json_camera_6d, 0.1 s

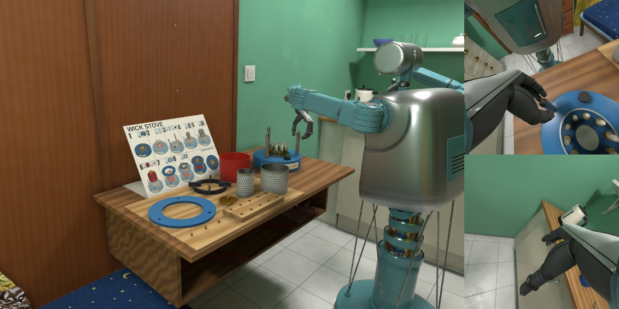R 884 -273 1853, -2 96 29, -12 -29 95, 96, tips 15 -12 123, 21 106 124, 4 106 125. L 329 -96 1629, -34 92 20, -83 -39 39, 33, tips 15 -23 124, 21 -71 125, 4 -71 125. Base. Camera 538, 2 -96 -29
{"right": {"position": [0.884, -0.273, 1.853], "rotation": [-0.992, 0.021, -0.124, -0.125, -0.287, 0.950], "gripper": 0.096, "thumb": [0.015, -0.012, 0.123], "index": [0.021, 0.106, 0.124], "middle": [0.004, 0.106, 0.125]}, "left": {"position": [0.329, -0.096, 1.629], "rotation": [-0.434, 0.031, -0.900, -0.835, -0.389, 0.389], "gripper": 0.033, "thumb": [0.015, -0.023, 0.124], "index": [0.021, -0.071, 0.125], "middle": [0.004, -0.071, 0.125]}, "base": [0.000, 0.000, 0.000]}

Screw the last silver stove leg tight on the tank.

{"right": {"position": [0.884, -0.274, 1.853], "rotation": [-0.992, 0.020, -0.125, -0.125, -0.288, 0.950], "gripper": 0.096, "thumb": [0.015, -0.012, 0.123], "index": [0.021, 0.106, 0.124], "middle": [0.004, 0.106, 0.125]}, "left": {"position": [0.328, -0.096, 1.629], "rotation": [0.001, -0.012, -1.000, -0.973, -0.233, 0.002], "gripper": 0.033, "thumb": [0.015, -0.023, 0.124], "index": [0.021, -0.071, 0.125], "middle": [0.004, -0.071, 0.125]}, "base": [0.000, 0.000, 0.000]}
